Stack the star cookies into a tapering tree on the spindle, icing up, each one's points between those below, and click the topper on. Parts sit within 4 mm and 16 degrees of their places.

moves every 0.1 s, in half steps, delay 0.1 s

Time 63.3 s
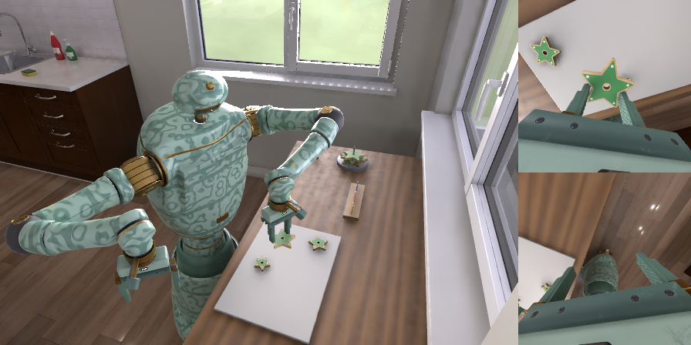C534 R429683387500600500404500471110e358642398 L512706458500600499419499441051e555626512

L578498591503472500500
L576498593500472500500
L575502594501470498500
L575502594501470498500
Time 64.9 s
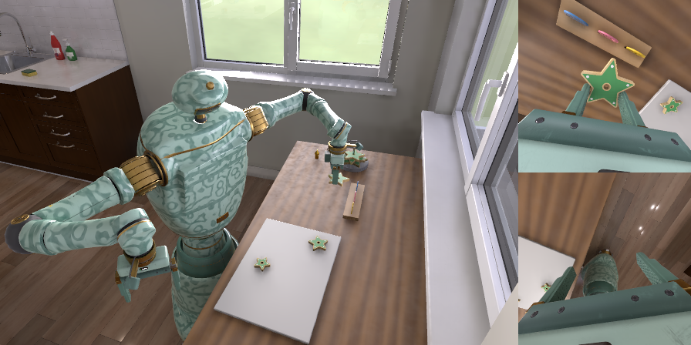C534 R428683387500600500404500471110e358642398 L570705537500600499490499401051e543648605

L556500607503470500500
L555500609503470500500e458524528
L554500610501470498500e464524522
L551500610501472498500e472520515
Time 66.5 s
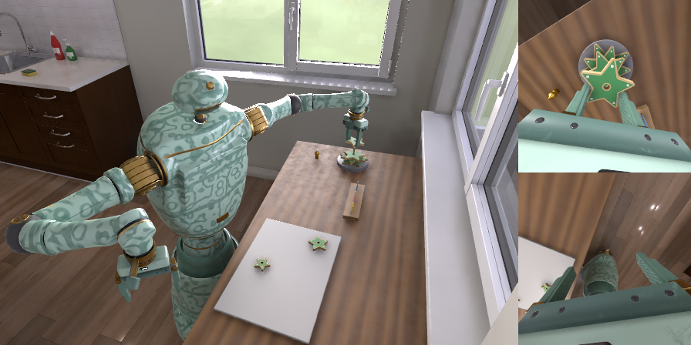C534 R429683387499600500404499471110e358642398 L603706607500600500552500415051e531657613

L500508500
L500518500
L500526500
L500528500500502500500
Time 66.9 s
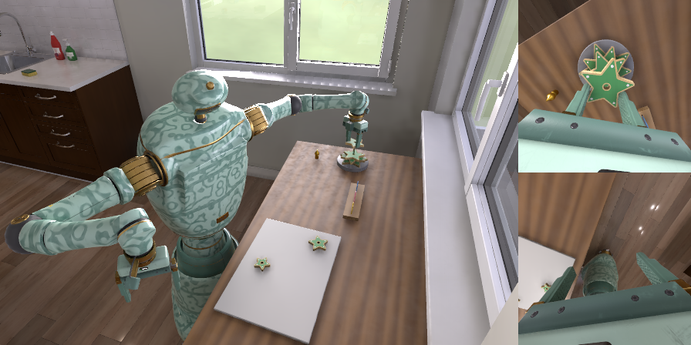C534 R429683387499600500404499471110e358642398 L603708607500600500552500415051e531657613

L500534500
L500540500
L500542500e500512497
L500540500e500512497
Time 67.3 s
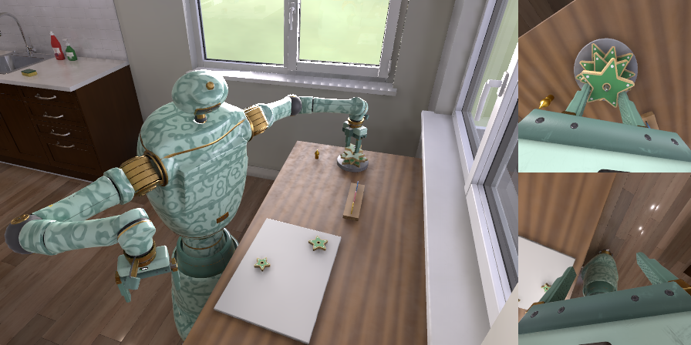C534 R429683387499600500404499471110e358642398 L603716607500600500552500414051e531658613

L500530500e503510497
L499516502e500502500
hold
hold
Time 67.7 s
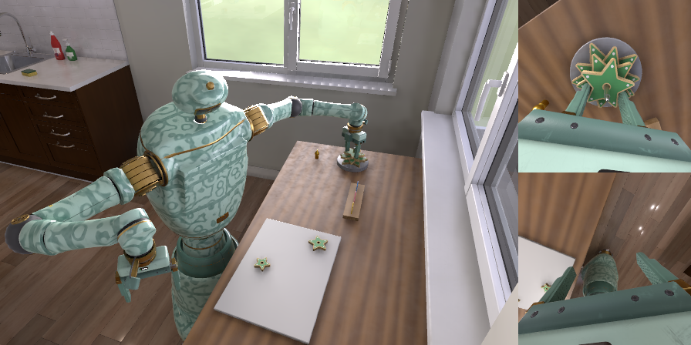C534 R429683387499600500404499471110e358642398 L603722607500600500552500414051e531659613

L500500500
hold
L500500500500500500512
hold
hold
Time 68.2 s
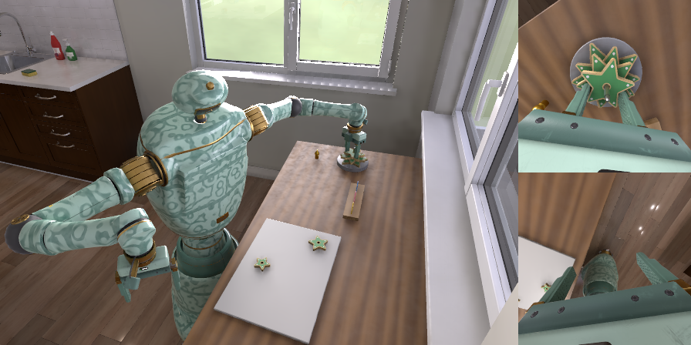C534 R429683387499600500404499471110e358642398 L603722607500600500552500414063e531659613

hold
L499496502
L499482502
L498466499
L495442493500502500500
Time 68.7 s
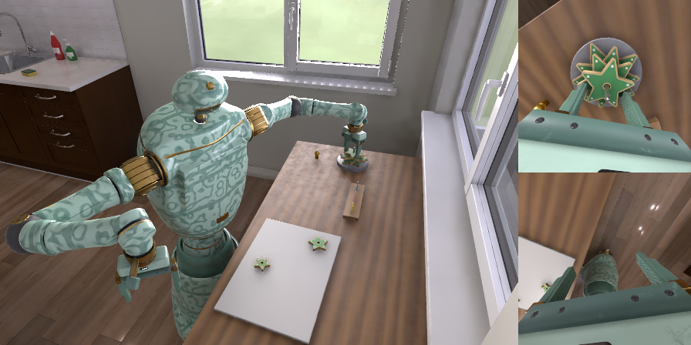C534 R429683387499600500404499471110e358642398 L603720607500600500552500414063e531659613

L491426482500504500500e496492505
L481436458500514500500e492496506
L468460432500522500497e492500506
L459482411500530503500e491504505
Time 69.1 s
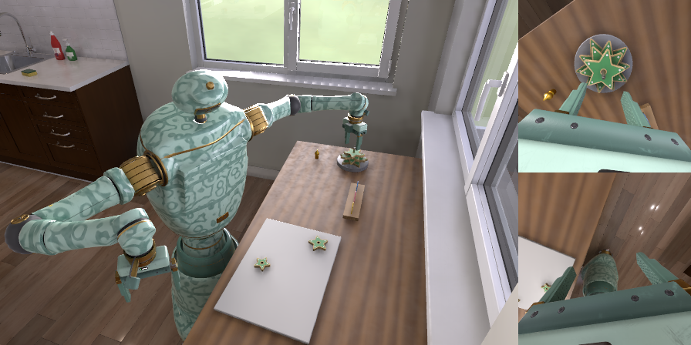C534 R428683387499600500404499471110e358642398 L601708602501600500548500412063e529658614

L453494398499534502500
L452500392499534502500
L451502391499534502500e508492496
L449502390499536502500e515496492
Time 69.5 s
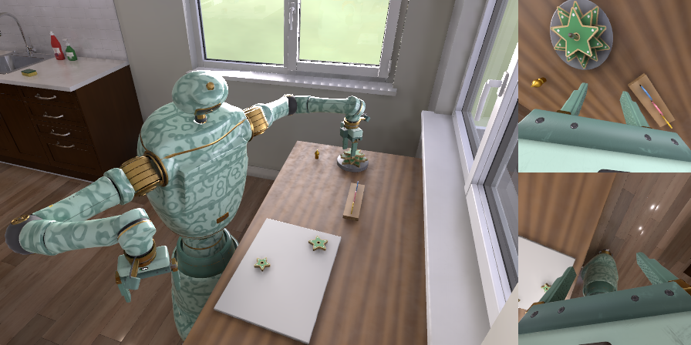C534 R429683387499600500404499471110e359642398 L592705583501600501527500404060e528657615

L451502391499536502497e524490486
L451500391499536502500e535480480
L451500391499536502500e540480474
L451500391499536502500
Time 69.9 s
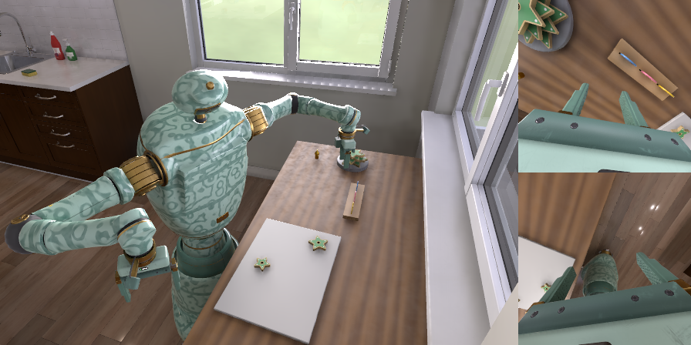C534 R428683387499600500404499471110e359642398 L582705560500600501502501400057e532655613

L450500388497536500500
L449502390499536502500
L449500390499536502497
L451500391499536502497
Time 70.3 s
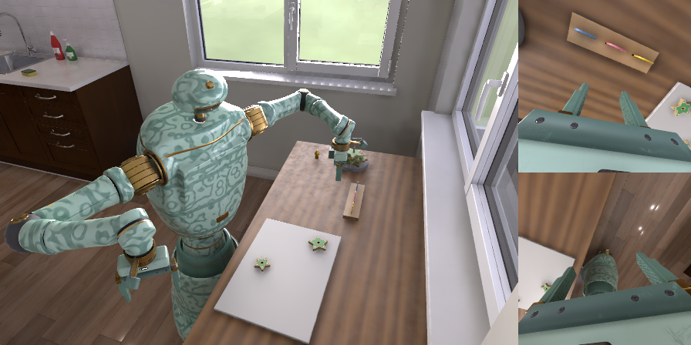C534 R428683387499600500404499471110e358641398 L572706538500600501477501403057e544647604

L449500390497536500500
L449502390497536500500
L451506391499536502500
L451514394500536500500
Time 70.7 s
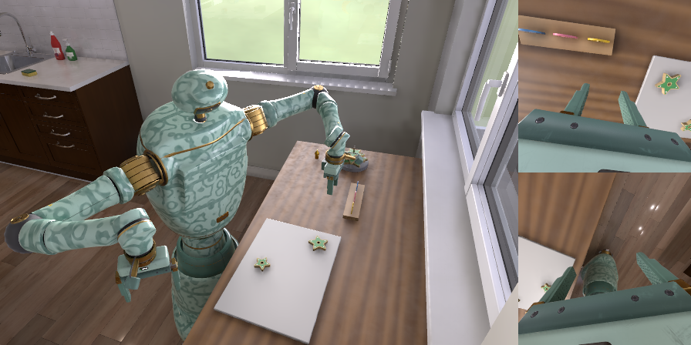C534 R429683387499600500404499471110e358641398 L562706515500600500453500412054e557638586

L451524394497534500500e536474379
L453536398497532500500e527492377
L456546403499532502500e519508380
L459556411499530502500
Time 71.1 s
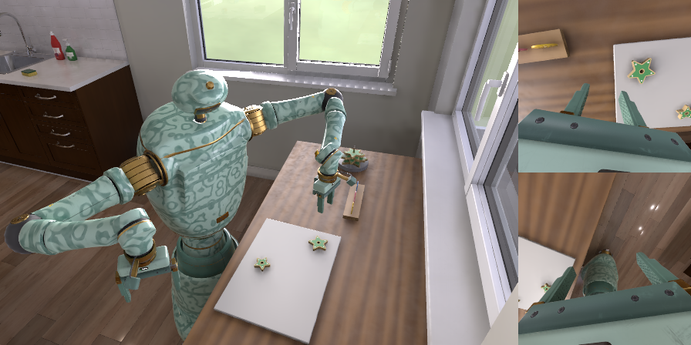C534 R428683387499600500404499471110e359642398 L552711494500600501433501426054e565633561

L465558421497526500500
L472550443497518500500
L481534463498512499500
L491516482
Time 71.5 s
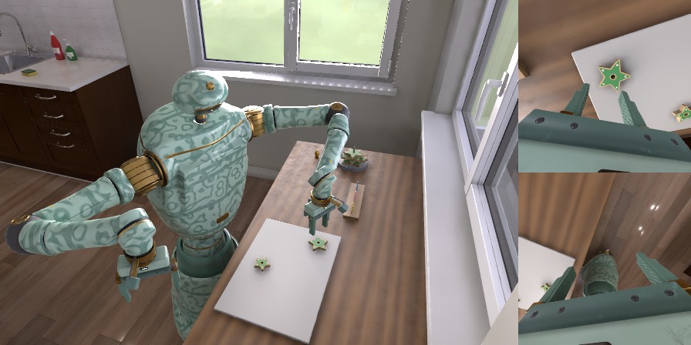C534 R429683387499600500404499471110e359642398 L545722478500600501421500439054e566638541

L497506495
hold
hold
L500514500
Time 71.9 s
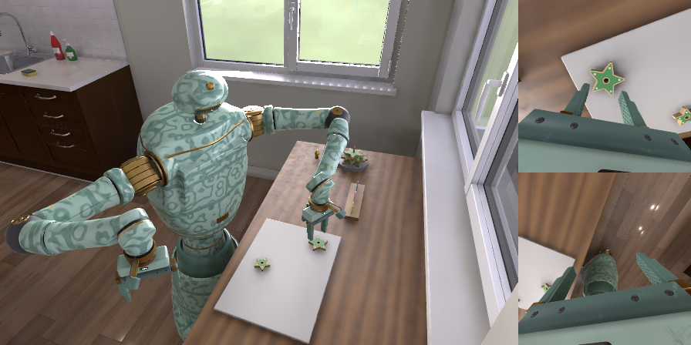C534 R429683387499600500404499471110e358642398 L544724476500600500419501441054e566640538

L500530500
L500534500
L499526502
L499518502
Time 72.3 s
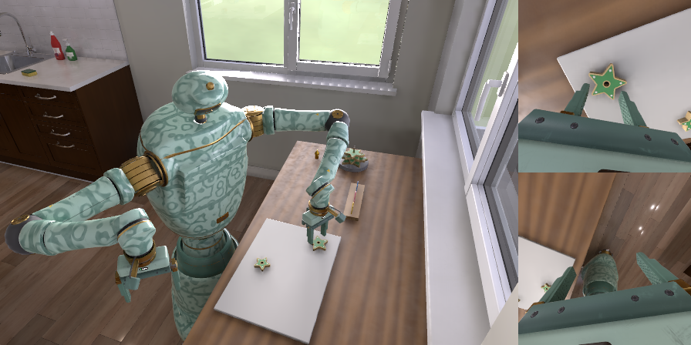C534 R429683387499600500404499471110e358642398 L544729476500600500419500441054e566643537

L500514500
L500510500
L500506500
L499504502
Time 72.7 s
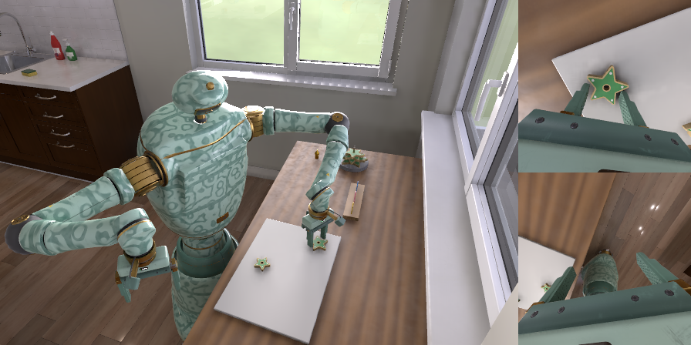C534 R429683387499600500404499471110e358642398 L544732476500600500419500441054e566645537

hold
hold
L500498500
L500498500499500502497
hold
